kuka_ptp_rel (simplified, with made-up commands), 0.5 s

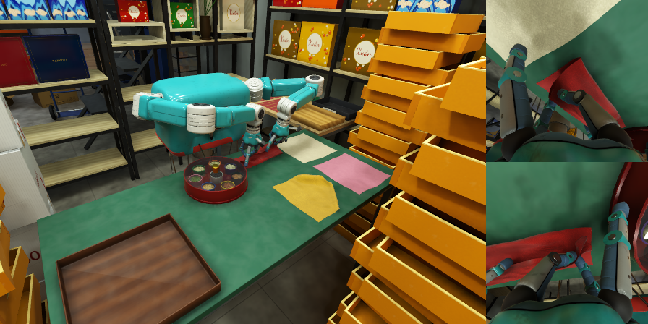R joints 105 9 -82 98 -84 80 72, 296 94 49, 0 -1 -100, -81 -59 0, 0, tips 0 11 116, 82 0 119, 0 23 121, -79 0 121. L joints 72 80 -67 142 -81 85 86, 274 273 49, -17 1 -99, 97 17 -17, 0, tips 0 -11 117, 76 0 122, 0 -24 121, -75 0 122. Torso joints 322. Base. Camera 1097 -560 648, -68 52 -52, 59 81 4

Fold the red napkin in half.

R: PTP_REL {A1 0.43, A2 1.29, A3 1.09, A4 -6.29, A5 1.72, A6 1.92, A7 -7.39}
L: PTP_REL {A1 5.34, A2 0.09, A3 -0.08, A4 -4.21, A5 0.17, A6 0.52, A7 -2.62}
SET_torso({t1 -4.8})
